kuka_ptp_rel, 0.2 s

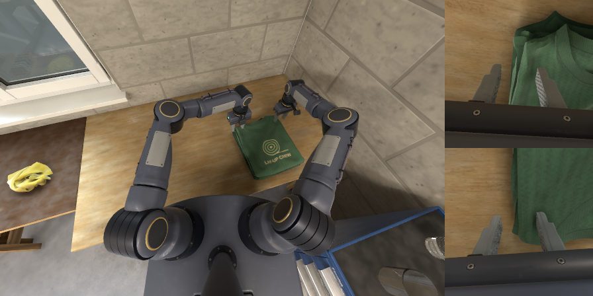R joints 32 75 42 46 -65 71 -14, 635 -364 832, 0 1 -100, -34 94 1, 44. L joints -8 89 53 54 -77 78 79, 553 -107 870, 1 0 -100, 33 -94 0, 44. Torso joints 582. Base. Head -2 61. Camera 40 -5 1578, 48 -2 -88, -4 -100 0

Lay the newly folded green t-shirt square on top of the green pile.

R: PTP_REL {A1 -0.35, A2 -1.14, A3 -0.14, A4 0.84, A5 0.23, A6 0.67, A7 0.61}
